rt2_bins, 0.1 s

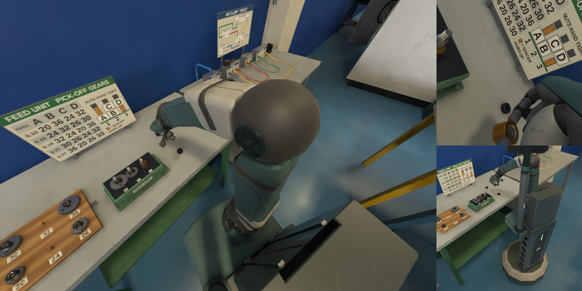R 508 95 965, 14 -23 -96, 85 53 0, 12, tips 17 28 107, 17 65 108, 7 45 63. Base. Camera 4 133 1462, 53 -33 -78, -53 -85 0

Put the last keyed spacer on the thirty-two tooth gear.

0 126 146 132 128 129 138 255 128 128 128 128 128 128 128 128 128 128 128 128
